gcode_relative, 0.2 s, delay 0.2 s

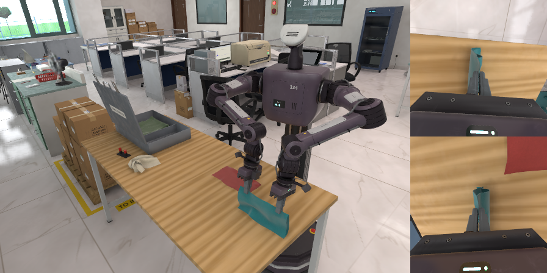R 513 -6 911, 17 -4 -98, -96 23 -18, 2. L 551 163 910, 17 -4 -98, 96 -22 17, 2. Base. Camera 1374 455 1674, -70 -56 -44, -60 80 -5

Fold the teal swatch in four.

T1 G91 G1 X-16.8 Y4.0 Z-13.7 A-0.8 B-2.6 C0.0 S0.0
T2 G91 G1 X-17.0 Y4.4 Z-13.7 A-0.7 B-2.5 C0.0 S0.0
